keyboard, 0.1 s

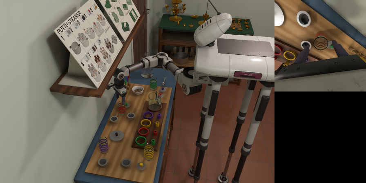R -150 1188 1479, 0 100 -1, -54 1 84, 78. Base. Camera 2113, -1 60 80, 100 2 0

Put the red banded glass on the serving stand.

> d3 f7 w1
